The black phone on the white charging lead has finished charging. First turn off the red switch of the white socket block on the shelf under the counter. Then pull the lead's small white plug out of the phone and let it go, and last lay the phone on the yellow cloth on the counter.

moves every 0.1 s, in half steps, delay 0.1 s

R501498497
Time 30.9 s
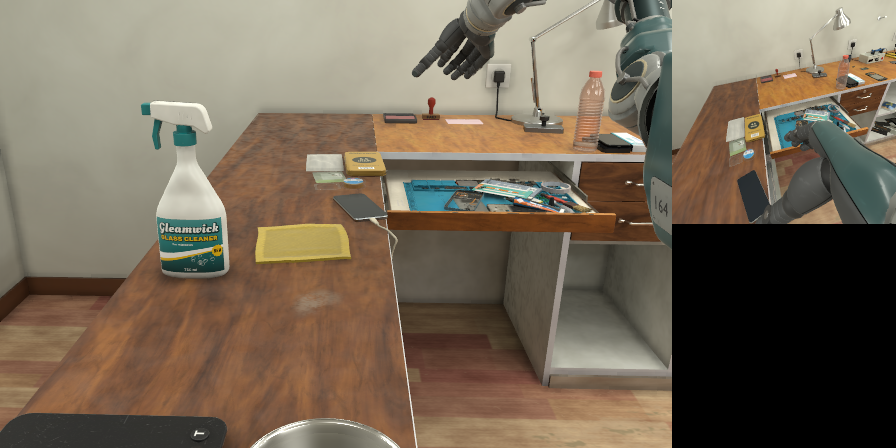C521 R540531520441572536552500585096t515488623i521606624m504606625r487607622l472604602e623494523

Rt507504501i500503499m500501500
Rt537527501i501509496m500509499r500504499
R501500497t558557487i503525486m500522495r499513495l497504497
Rt549581467i505530479m500538483r497528485l494509493
Rt509586453i504527478m500535479r496531480l490516486
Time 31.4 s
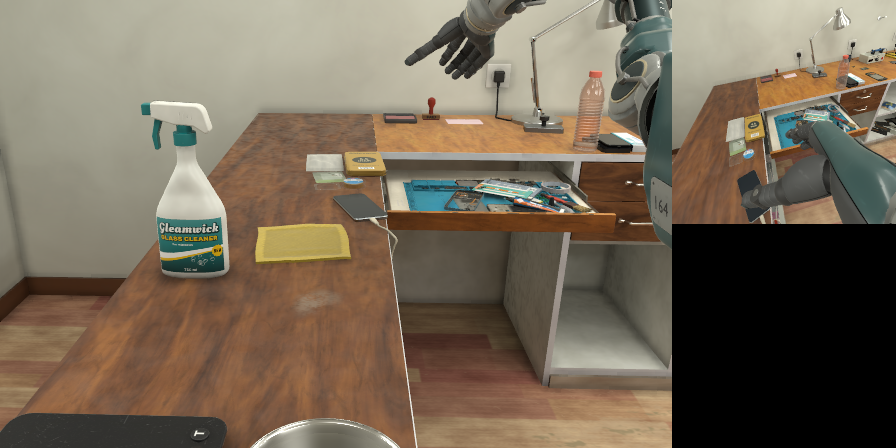C521 R540531520441572536552500585088t553513623i522615620m504617624r487612620l471605602e623494523

Rt485560464i503516485r496521484l491516485
Rt481531481i501505495l494508492
Rt492509493i499499501m501500500
Rt495494506i493474520m500478515r500489509l499499501
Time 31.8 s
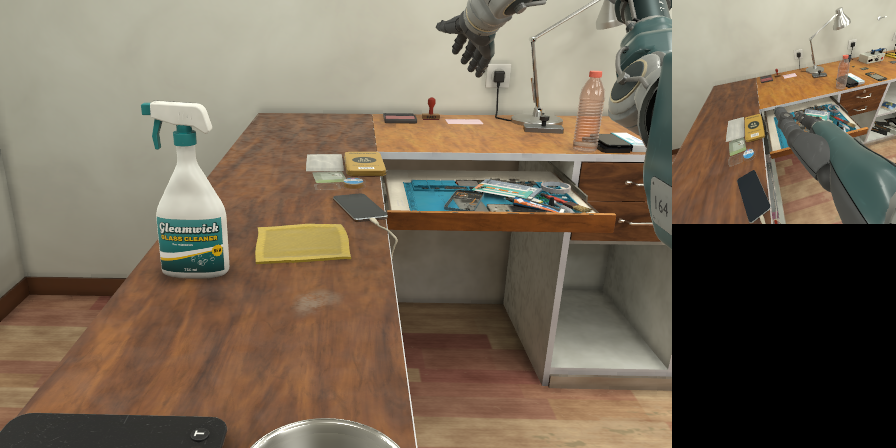C521 R540531520441572536552500585031t561600576i526640601m504652604r483642600l461619590e623494523

Rt491478512i491442527m500424517r502450521l502476513
Rt481464511i493421519m501400482r506410500l511437507
Rt470457500i497439506m502423454r507415460l515425477
Rt474465494i500467497m502469456r505452447l511450456
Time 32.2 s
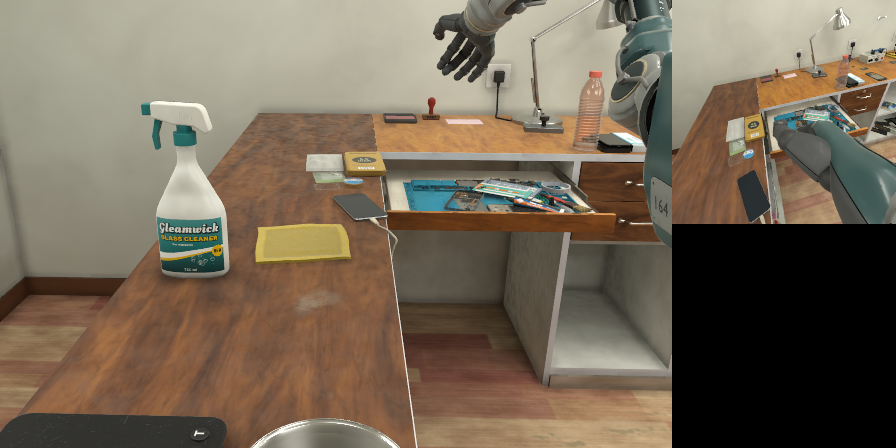C521 R540531520441572536552500585000t545574588i516572629m505558607r487567614l469571604e623494523

Rt482478496l507484464
Rt493492497i500496499l503499484
Rt497498498i500497499r500500497
R503514501491504500500t499499498m500500499e506498494
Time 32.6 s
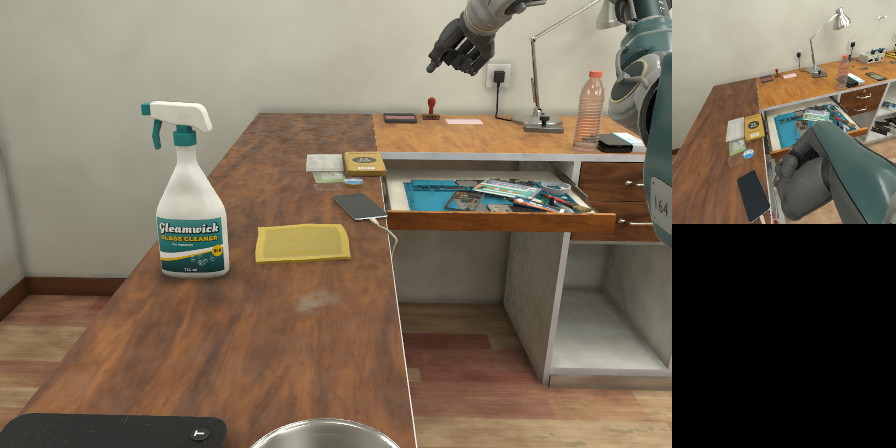C521 R540531520441572536552500585000t524545584i517550625m506544575r490540568l477538561e623494523

R504536507477512499500i500498499e514486488
R508568514462524500500t498499498i500499500e511484487
R513596520449540502500t498500498i500499500e501510506
R517614520446554504500
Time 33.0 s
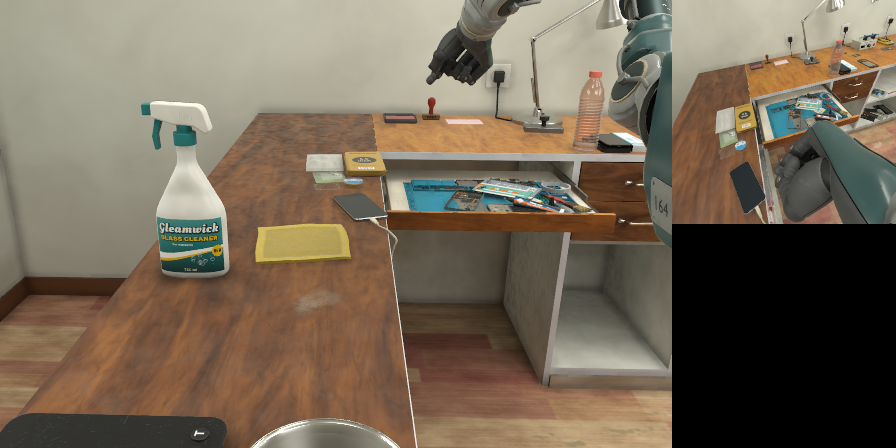C521 R541541522445578528562515577000t522544581i517548625m506544574r490540566l478538560e624492522

R517616518449562507500
R517610516459568508500
R518602513464570510500
R519594510469572510500
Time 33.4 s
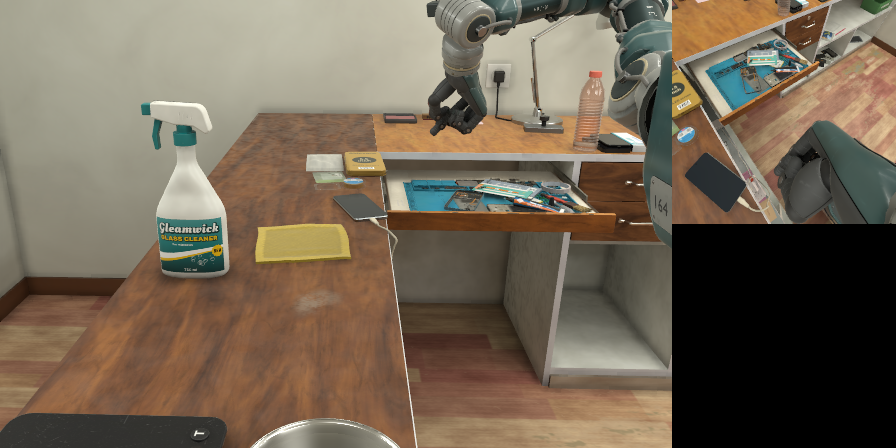C521 R545565527451584524585540534000t521544580i517548624m506544574r490540566l478538560e621501528

R518588509472574511500
R518584509475576513500
R516580509476576515500
R516576509479576516500
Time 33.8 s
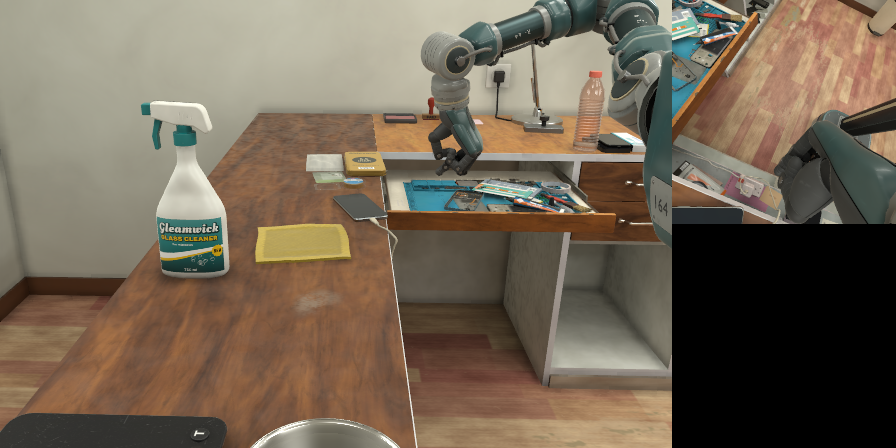C521 R548583529458585531585549479000t521544580i517548624m506544574r490540566l478538560e620506530

R516572509479576516500
R515568508482578517500
R516564509483578518500
R514562509485576519500
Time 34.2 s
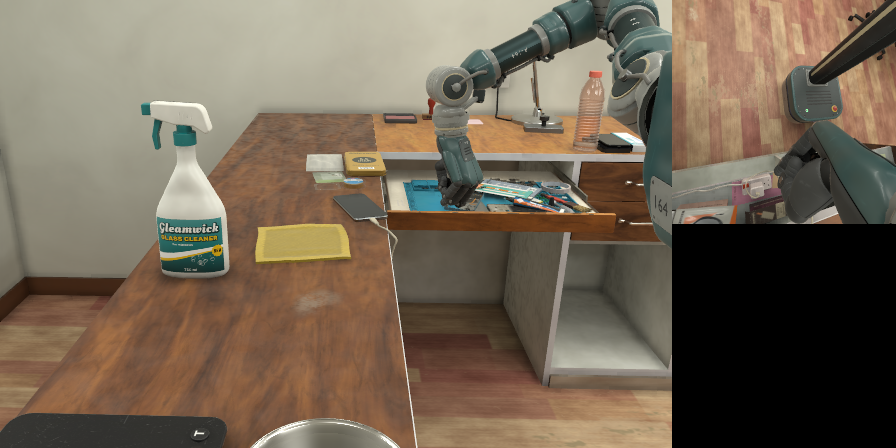C521 R551598532467586539554551433000t521544580i517548624m506544574r490540566l478538560e622507530

R512558510486576521500
R509556509485576524500e515508499
R508554511485576524500
R507552512488574524500
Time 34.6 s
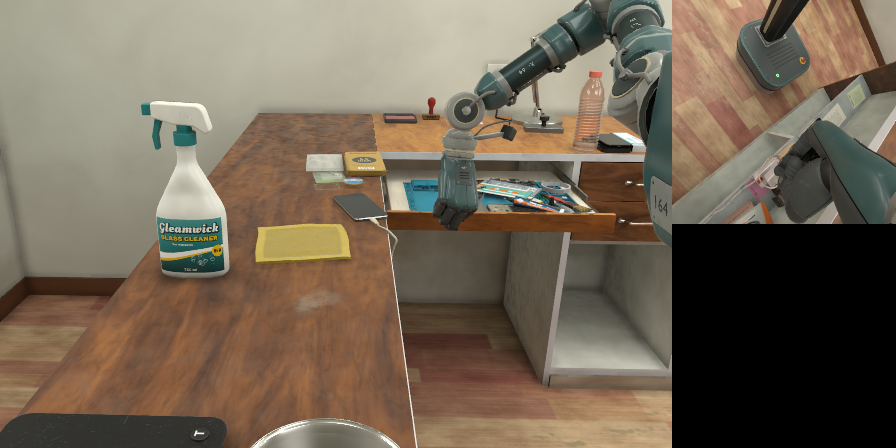C521 R554609534476586545510548413000t521544580i517548624m506544574r490540566l478538560e624507529

R505552513488574524500
R502550512487576527500
R499548512487576527500
R496546514486574530500
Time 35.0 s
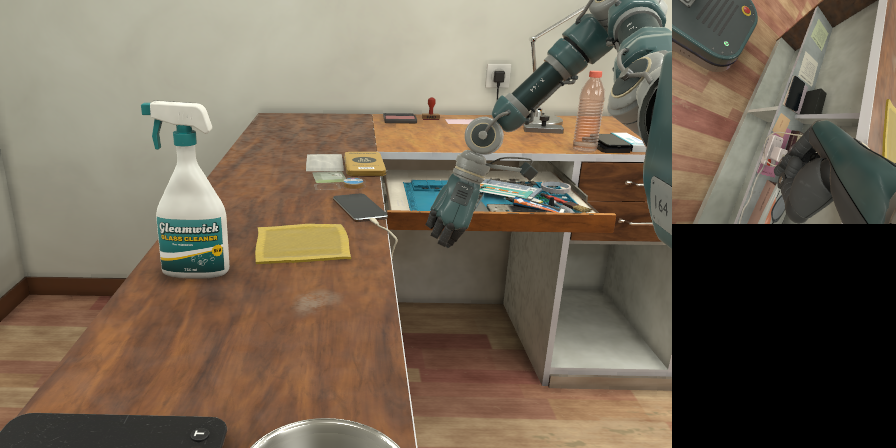C521 R555621538486587547450534421000t521544580i517548624m506544574r490540566l478538560e623508530

R491546514486572530500
R489544517486572533500e487540514
R486544516484572534500e488548516
R481542515483570536500
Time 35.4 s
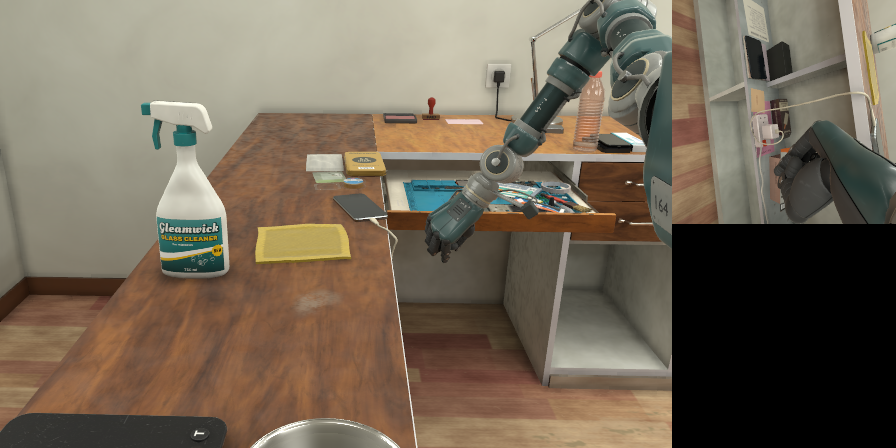C521 R554630542491590543415515450000t521544580i517548624m506544574r490540566l478538560e621512532

R479542516481568537500
R475542518479566538500
R474542519476566540500
R471544518472564542500
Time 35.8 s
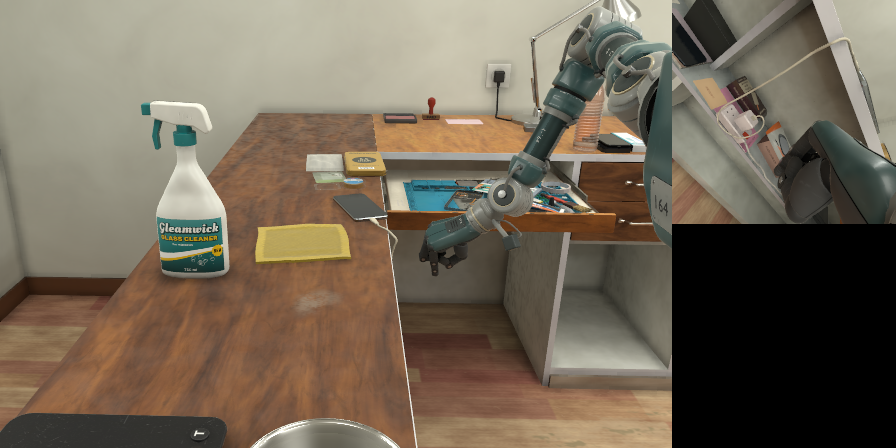C521 R550639545486592536401487495000t521544580i517548624m506544574r490540566l478538560e617524535

R468544517472560545500
R470540516474552541500
R477530512478540532500
R486518508486524521500
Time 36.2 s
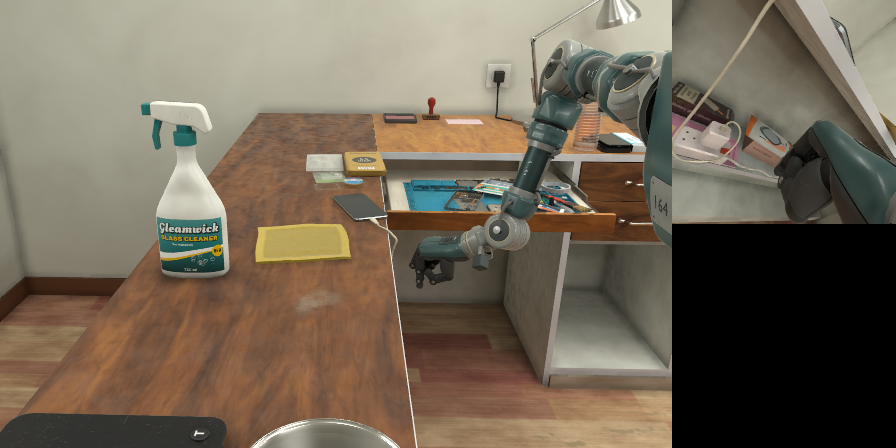C521 R543649549469592525419461543000t521544580i517548624m506544574r490540566l478538560e606539536

hold
hold
hold
hold
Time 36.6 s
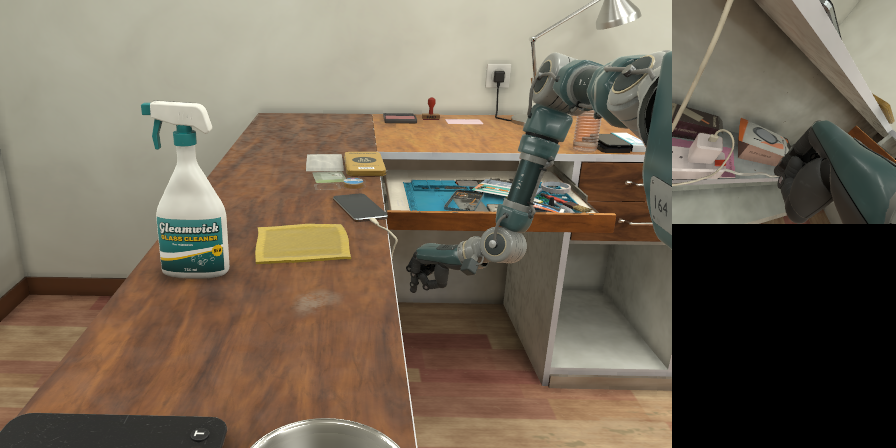C521 R541650550465591523424458550000t521544580i517548624m506544574r490540566l478538560e604541536

hold
R501498497
R500496496
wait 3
R487512500
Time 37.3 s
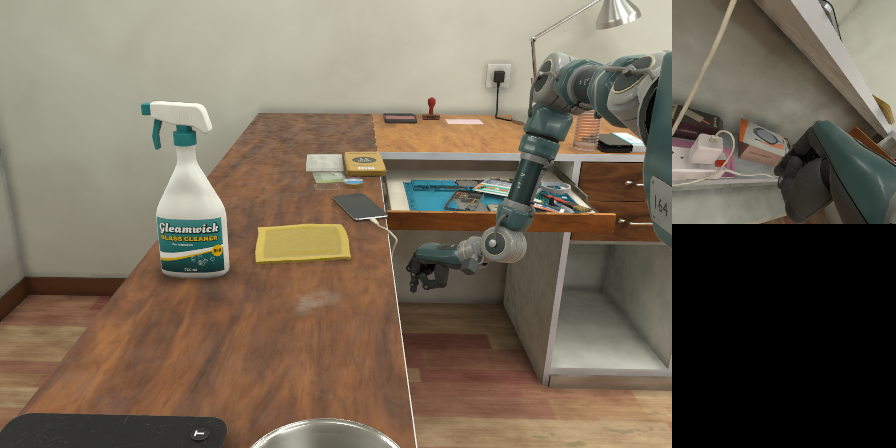C521 R541650549465591523424458550000t521544580i517548624m506544574r490540566l478538560e605541536

R470526500
R449544498
R438552499
R431560498
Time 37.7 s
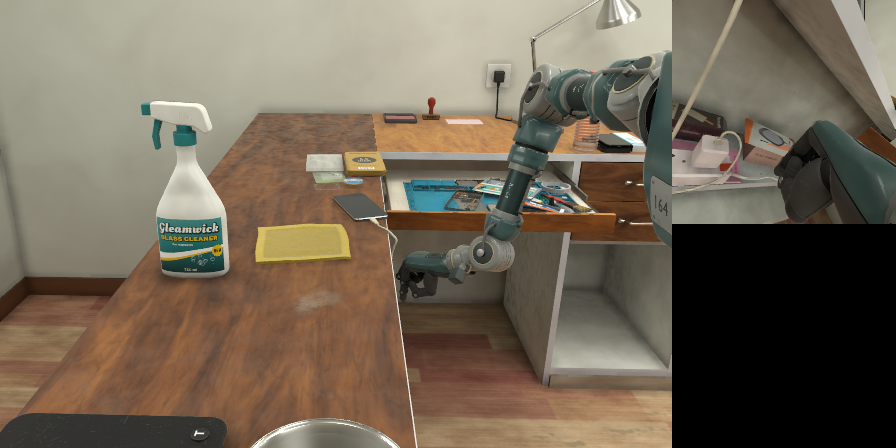C521 R534656549465591523424458550000t521544580i517548624m506544574r490540566l478538560e600546535

R432558500
R444548498
R459532499
R478516498
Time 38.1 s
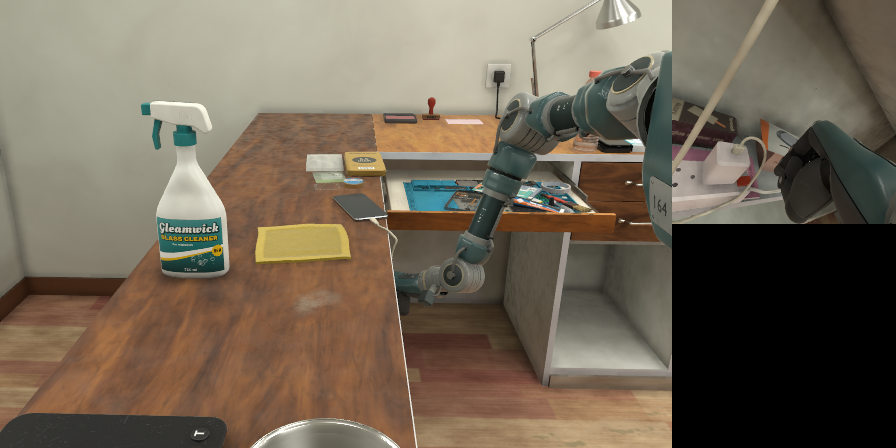C521 R521667550465591523424458550000t521544580i517548624m506544574r490540566l478538560e590559532

hold
hold
hold
R502498499500502500500
R501500497
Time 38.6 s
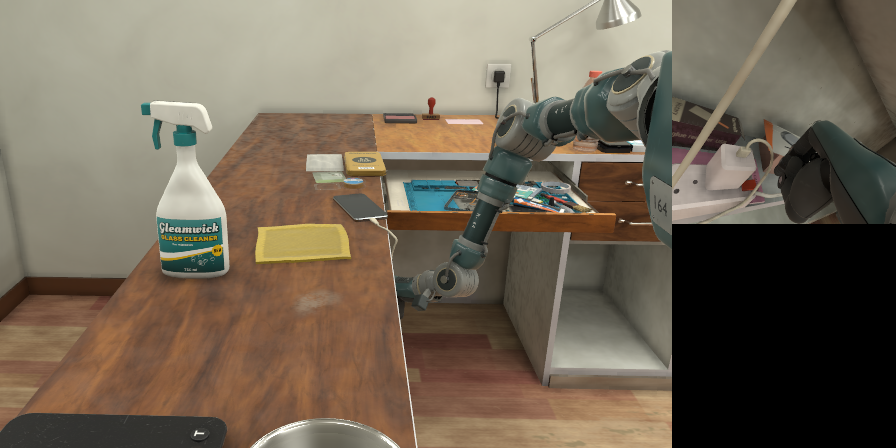C521 R519669550465591523424458550000t521544580i517548624m506544574r490540566l478538560e588561530

R497512495
R494526492
R492534489
R492534489e476532481
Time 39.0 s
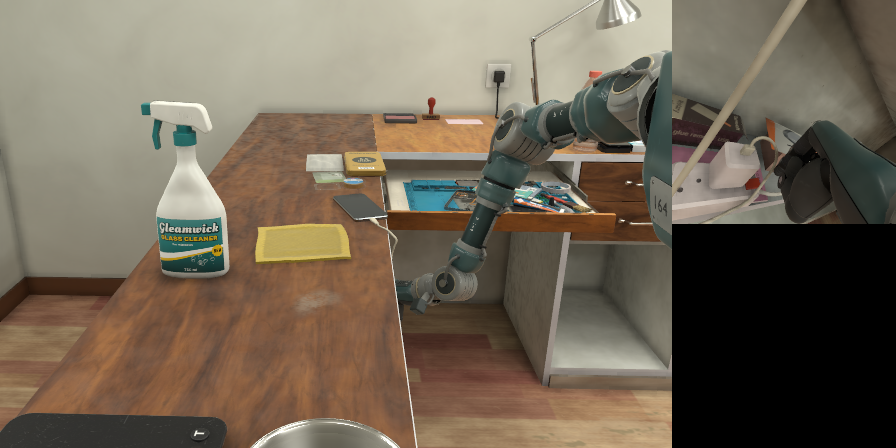C521 R519671549465591523425458551000t521544580i517548624m506544574r490540566l478538560e586564529

R495528491e477528483
R497522495
R504520498
R504518498
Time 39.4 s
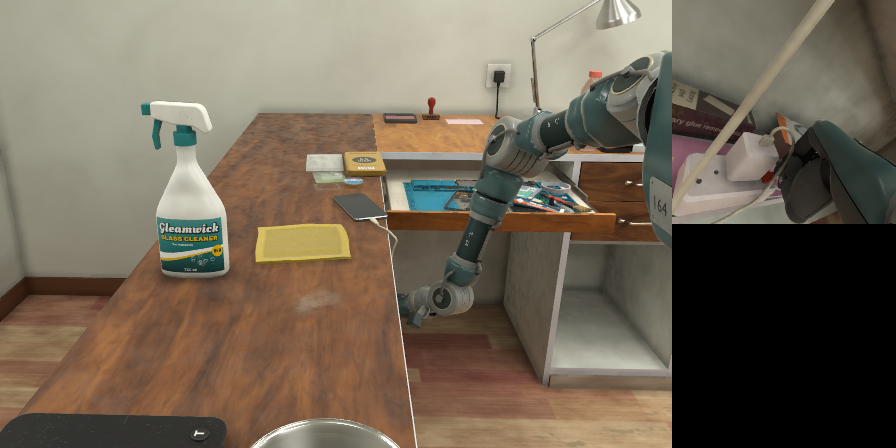C521 R517678548465591523425458551000t521544580i517548624m506544574r490540566l478538560e582570526

R501512497
hold
hold
hold
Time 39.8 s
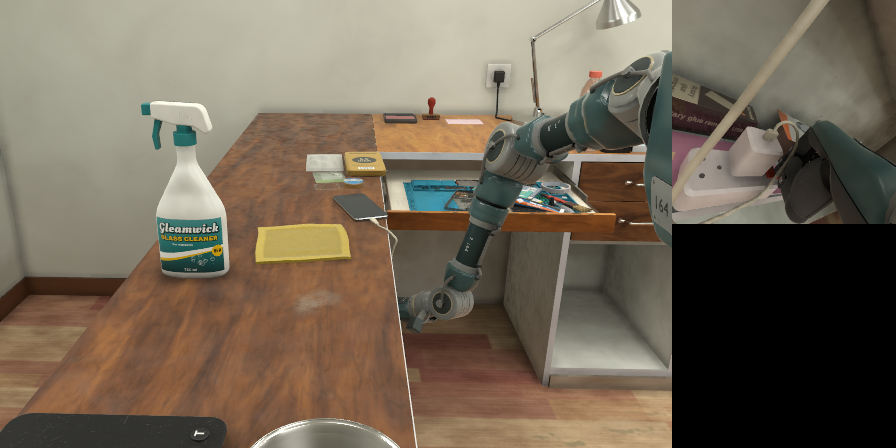C521 R517679548465590524425457551000t521544580i517548625m506544574r490540566l478538560e582571525

hold
R503506496
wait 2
R504494500
R508480502
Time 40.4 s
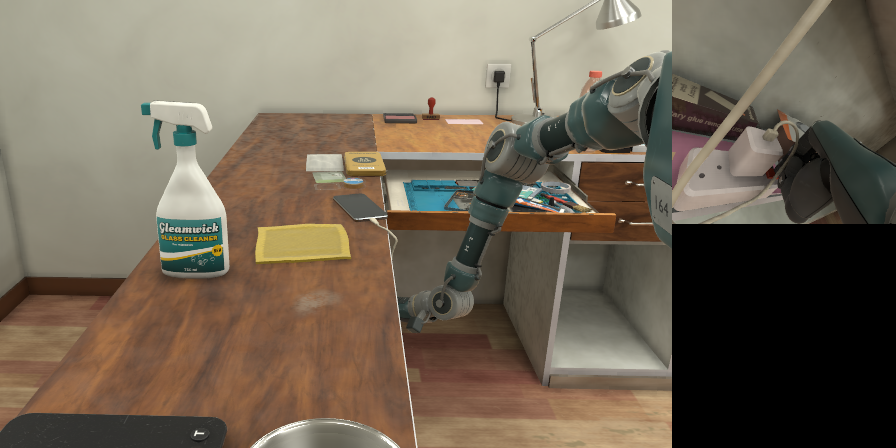C521 R517679548465590524425457551000t521544580i517548625m506544574r490540566l478538560e582571525

R516458505
R526440507
R539430509
R550432509
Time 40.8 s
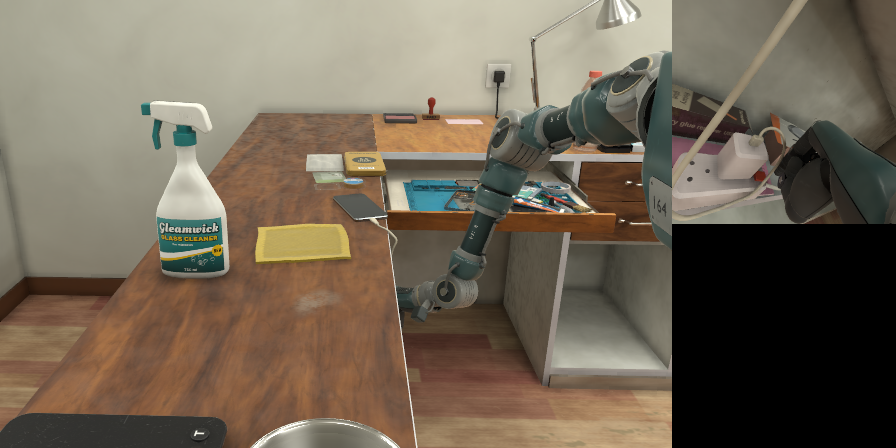C521 R520673549465591524425458551000t521544580i517548624m506544574r490540566l478538560e586564529

R562432510
R569436511
R564446509
R550460505
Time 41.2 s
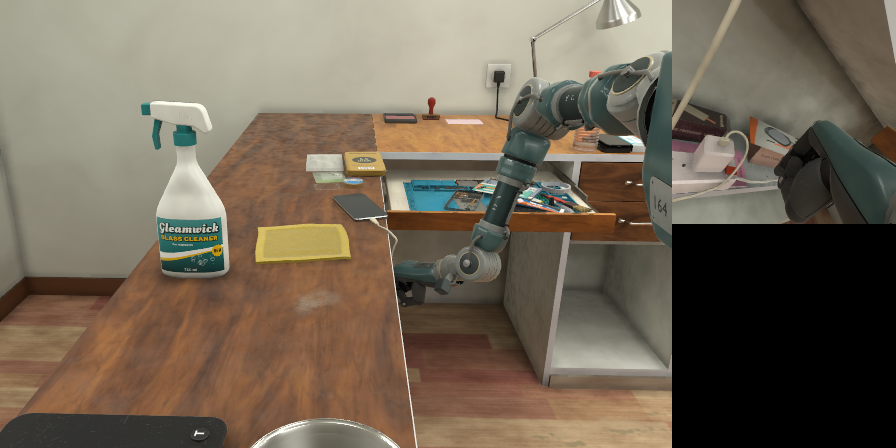C521 R534658551465591524425458551000t521544580i517548624m506544574r490540566l478538560e599548535

R528478501
hold
hold
hold
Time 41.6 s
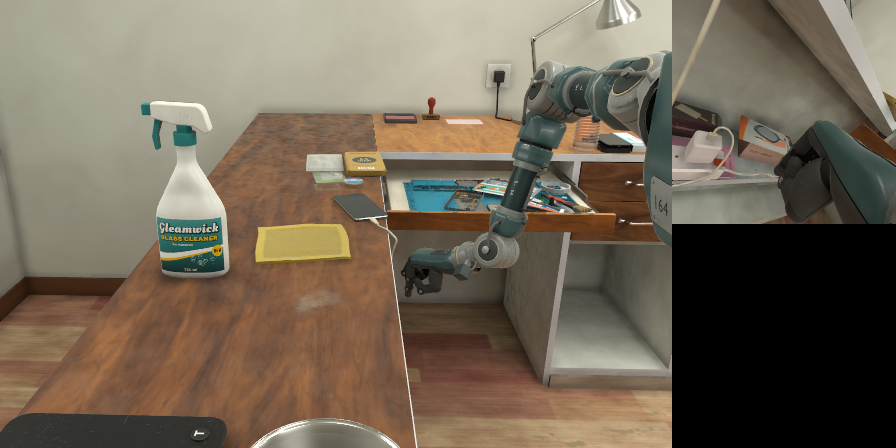C521 R539654552465591524425458551000t521544580i517548624m506544574r490540566l478538560e602545536

hold
Ri500501500
Rt500500507i499509502
Rt498491529i497528504
Rt495468543i497542503l500501500
Rt495449534i499549498l501501500
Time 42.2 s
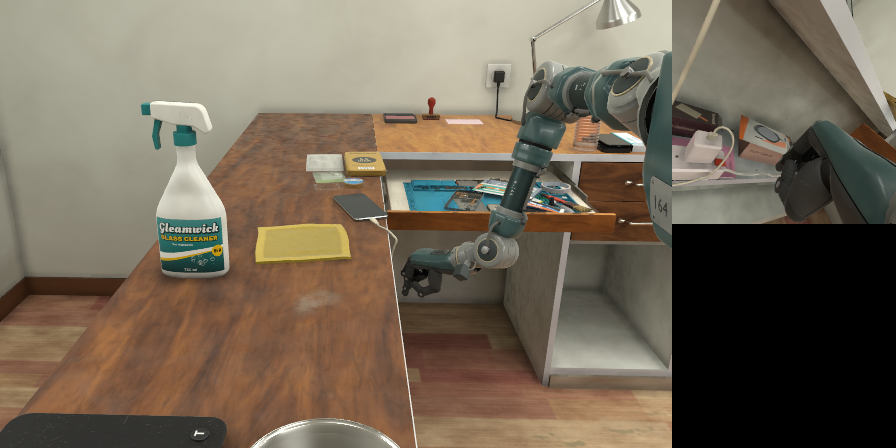C521 R539654552465591523425458551000t520541600i516562628m506544574r490540566l478538560e602545536

Rt497456515
Rt499473500
Rt499489498i500507498
Ri500503499
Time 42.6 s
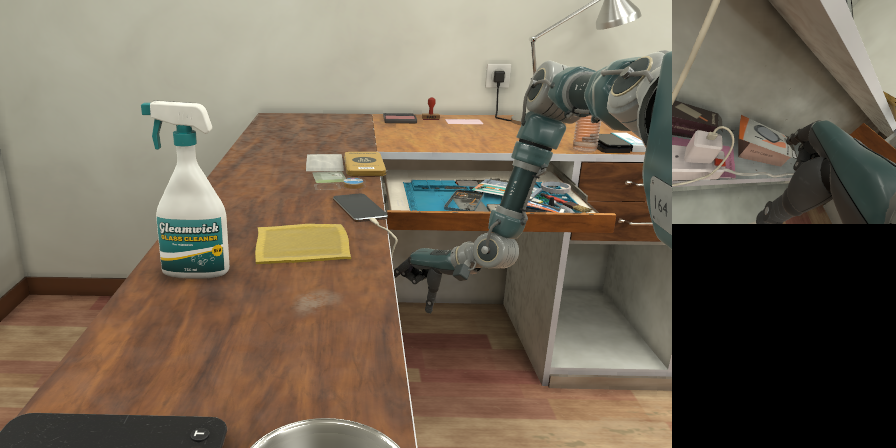C521 R539654552465591524425458551067t515491624i515603625m506544574r490540566l479539560e602545536

Rt500498499
hold
R503494496t500506501i500497501
R506474494502500499500t500512501i500492501
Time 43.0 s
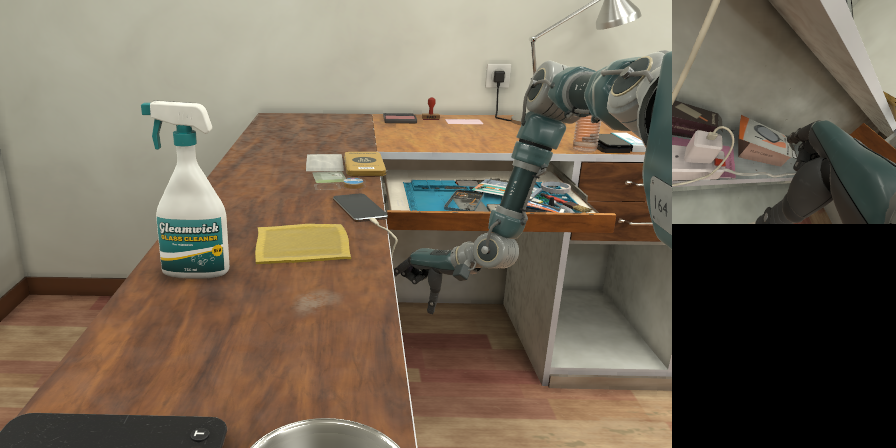C521 R539654552465591523425458551071t515489623i515605624m506544574r490540566l479539560e602545536

R511448492503498496500t500514500i500489501
R513416486506498490500t500513495i500488499
R516392483509496486500t500512488i500487491
R511380478511490483500t500512484i500486484e582410488
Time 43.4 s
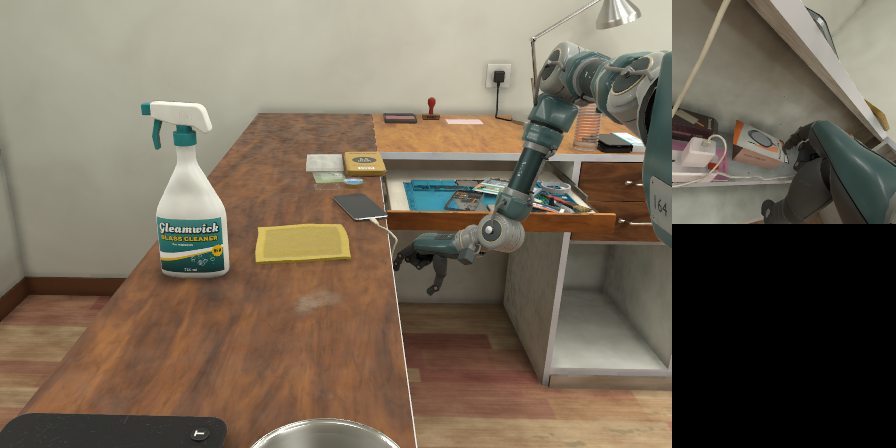C521 R541642550469592526423460549046t515506621i515590624m506544574r490540566l479539560e608537536

R509380475512484480500t501510488i501489485e582414479
R501380472516478478500t501512493i501491491e567414473
R496382471518472475500t501510497i501490497
R488384468520464474500t501505499i501494499
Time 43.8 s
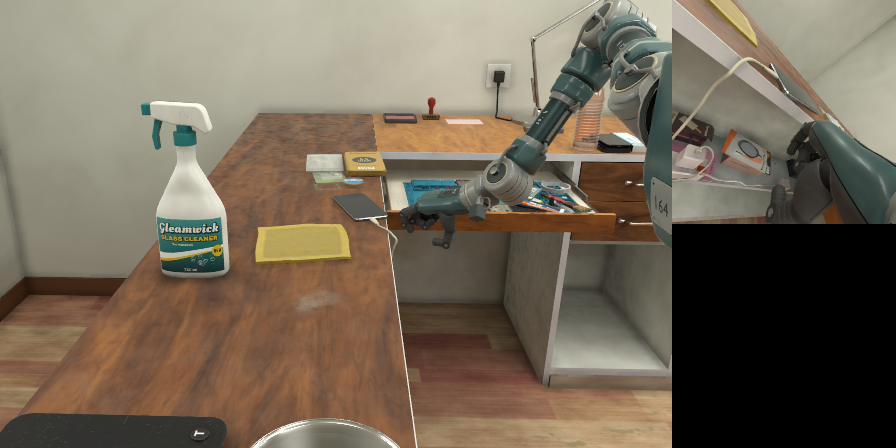C521 R543615545481592533411470533021t517522607i517573608m506544574r490540566l479539560e625513531

R479386466522458473500t500501500i501495500
R461396464522452473500t500499500i501496500
R440412464522448473500i500497500e440400464
R414444466518448475500t500503500e404424476
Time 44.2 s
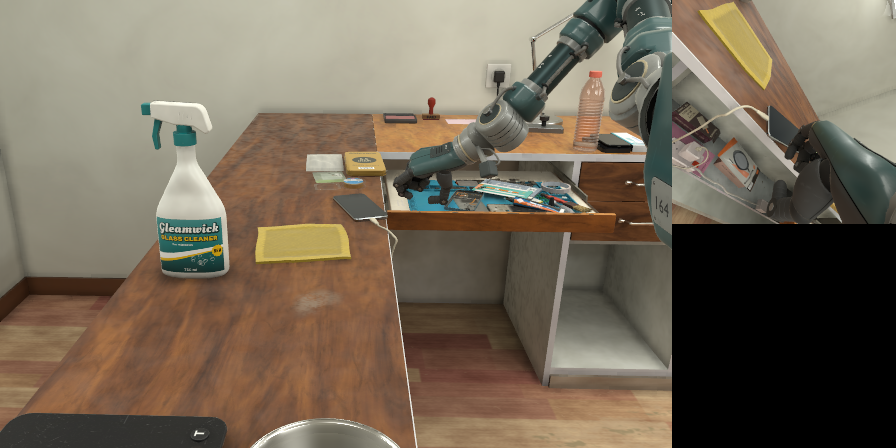C521 R538596539487590541401484504017t517523606i518567608m506544574r490540566l479539560e625498525

R399476472514452479500t501504500e384454487
R407502479508464485500t500502499i500497499r500500499e397488498
R430510487504476491500t500507498i501491497m500500498r500500497l500500498e426504501
R463506495t500501500i500499500m500499500r500500499l501500500
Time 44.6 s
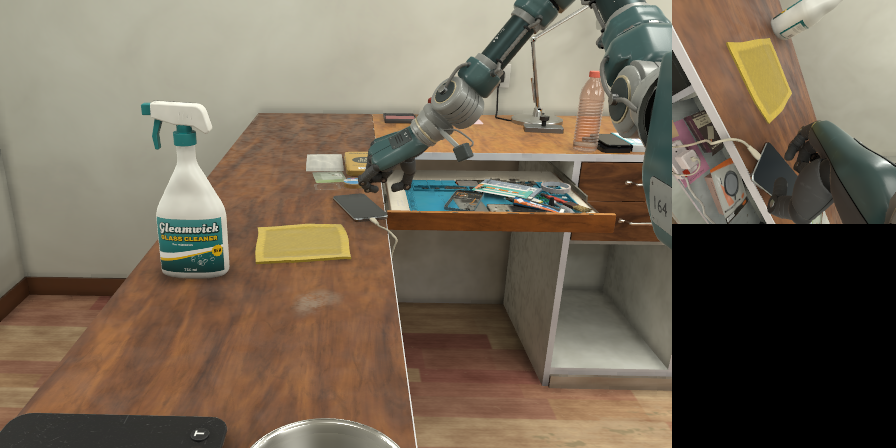C521 R519591533487588545404499473013t517527606i518565607m506544574r490540566l479539560e604486521

R489500497501496502500i499503501m500500501r500500501l500500501
Ri499505502l500500501
hold
R500502500500500500500
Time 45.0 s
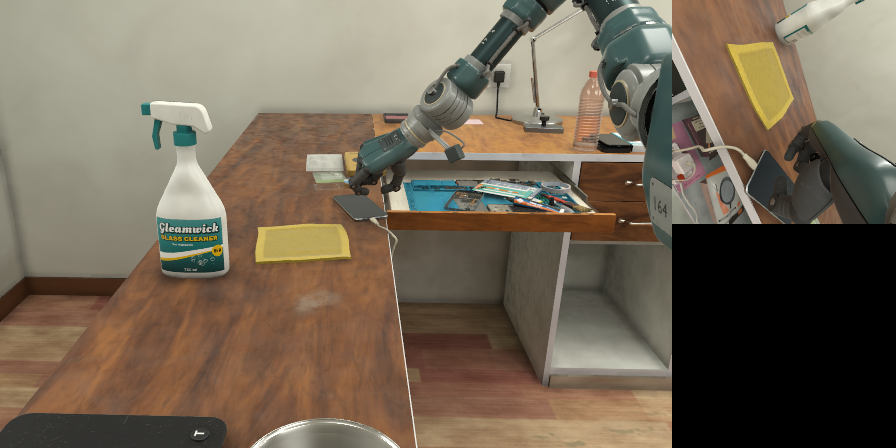C521 R516592533486588545405500470012t517528606i517566608m506544574r490540566l478539560e599486521

R501510497497500499500
R502520492492500498500
R503534489486500496500
R502544487484498495500
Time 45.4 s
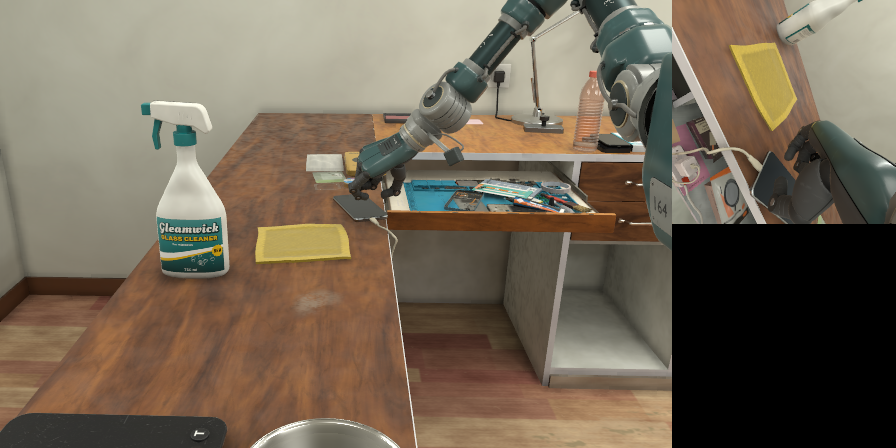C521 R516595532487590542405500470012t517527606i517566608m506544574r490540566l478539560e599488522

R503544489486498494500
R502534492489498497500
R502524495
R501518497
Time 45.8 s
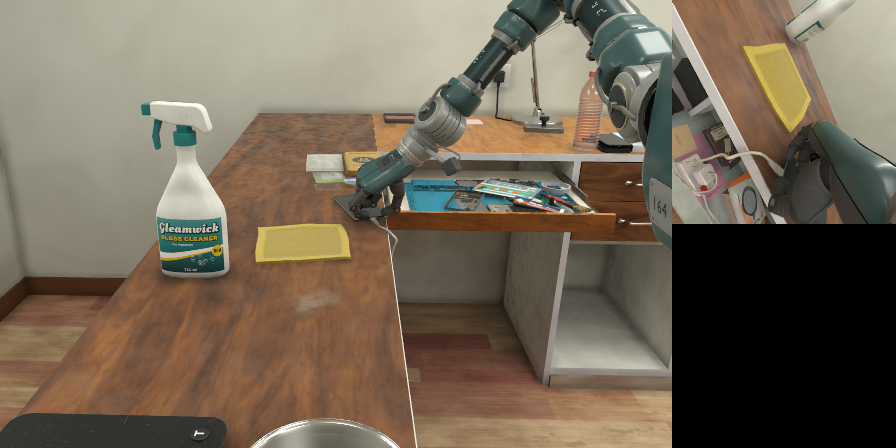C521 R516604530489594533405500469013t517527606i517566608m506544575r490540566l478539560e597494526

R502514499
R502510499
hold
hold
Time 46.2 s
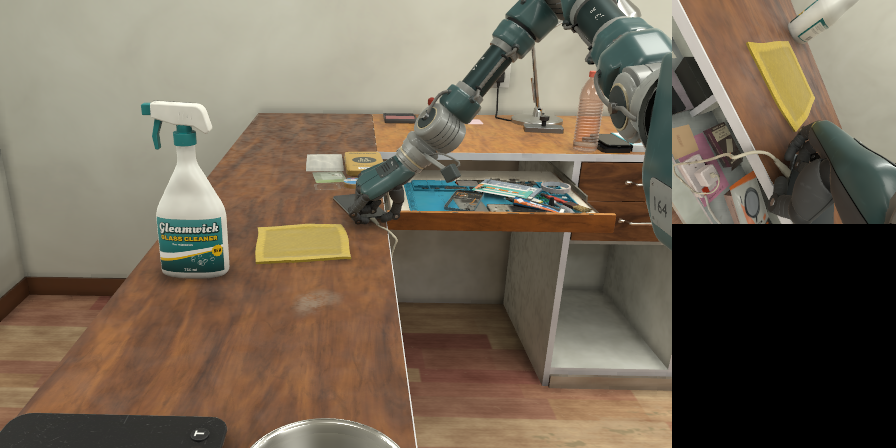C521 R516606530489594533405500469012t517527606i517566607m506544575r490540566l478539560e597498527

R500502504
R498502510
R498502513
R498502510
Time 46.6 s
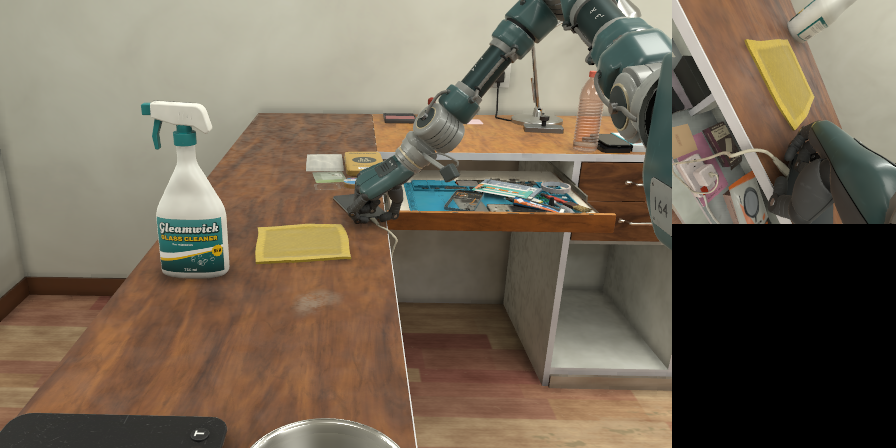C521 R516606532489594533405500469012t517527606i518566607m506544574r490540566l478539560e597498527

hold
hold
hold
R501502502t500505500i500496501
hold
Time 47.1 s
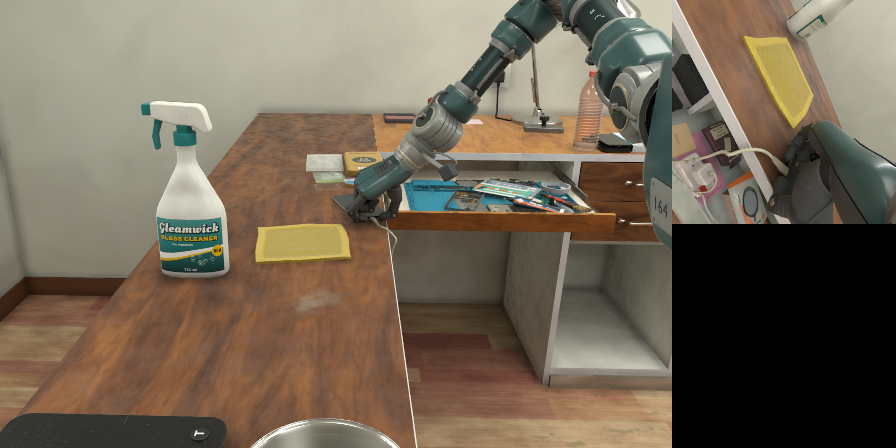C521 R515606532489594533405500469012t518528606i518565607m506544574r490540566l478539560e597498528

Ri500496501
Rt500502500i501496501
Rt500502500i501496501
Rt500502500i501496501
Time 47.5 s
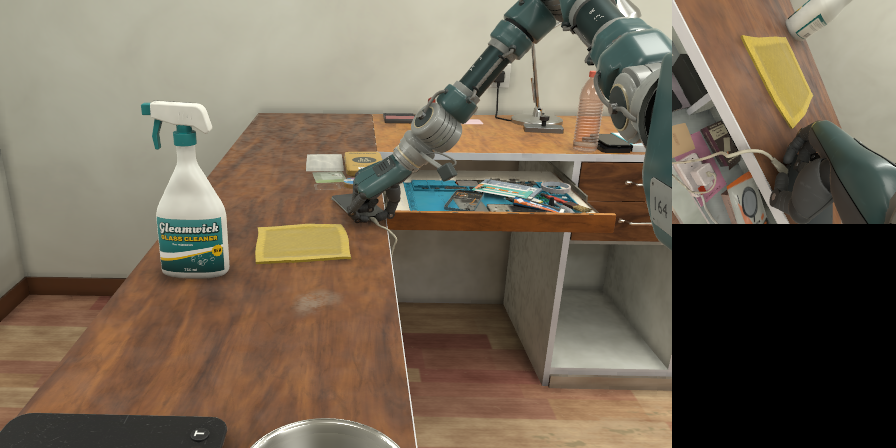C521 R515606533489594533405500469004t518533606i519560607m506544574r490540566l478539560e597498528

Rt500503500i500496501
Rt500503500i500496500
Rt500503500i500496500
Rt500502498i500497498m500500499
Rt501511493i502488493m500500497r500500497l501500498
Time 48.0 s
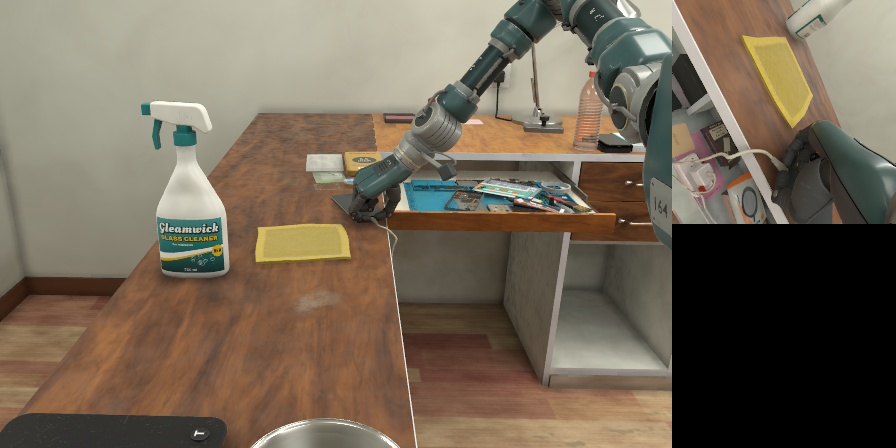C521 R515606533489594533405500469000t518535607i519557608m506544574r490540566l478539560e597498528

Rt503520487i505481487
Rt503522485i504479485m500500497r500500497l501500497
Rt502523484i503478485m500500497r500500497
Rm500500497r500500497l501500497
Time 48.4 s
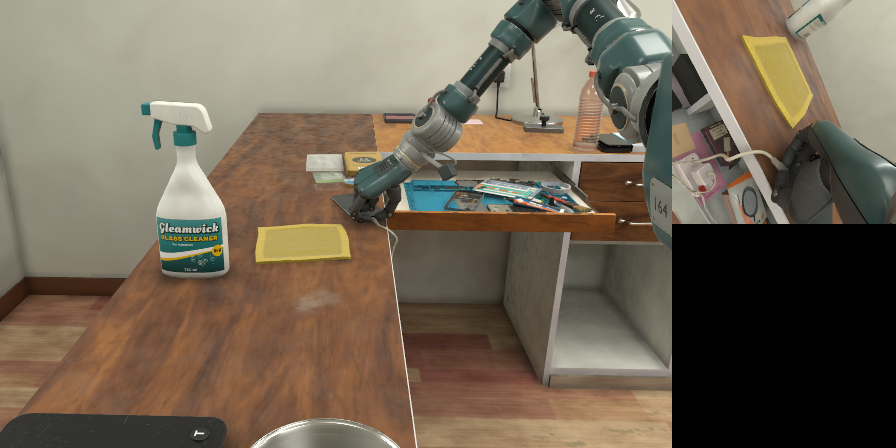C521 R515606533489594533405500469000t518535606i519557607m506544571r490540563l479539557e597498528

R503504501m500500497r500500497
Rt503524483m500500497r500500497l500500498
Rm500500497r500501497l500500498
hold
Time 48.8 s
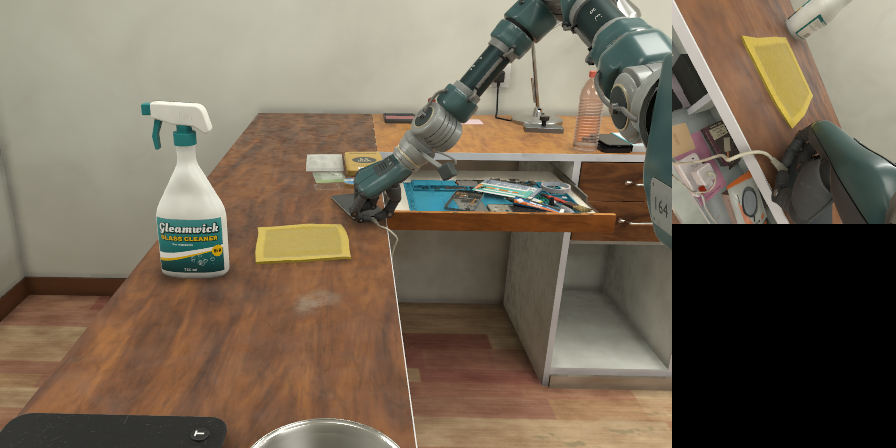C521 R515606533489594533405500469000t518535607i519557608m506544567r490540559l479539554e596498527

R503506501494502497500i505478484m500500497r500501498l500501498
R503506501480502492500
R504508503469500489500
R504508503465500489500m500501499r499501499l500501499
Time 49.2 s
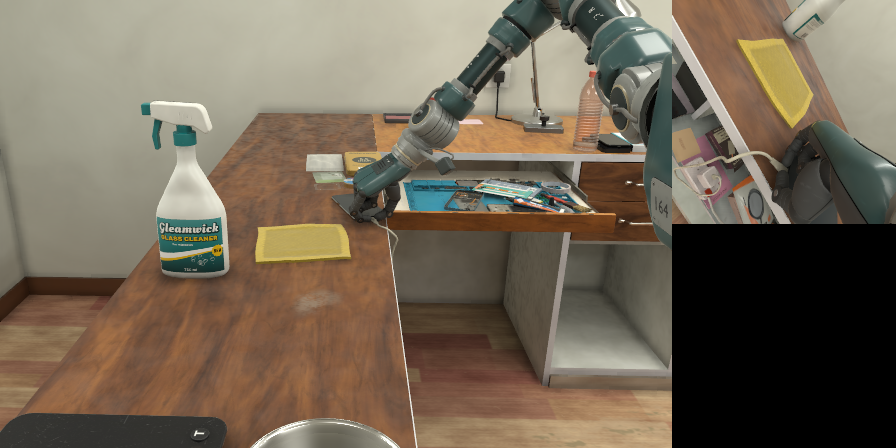C521 R515606532492597525405500469000t518536607i519556608m506544564r490541557l479540552e595498527

R503508501465500489500
R504508500467502488500
R504510500466502487500r500502499l500501499
R504512500466502487500
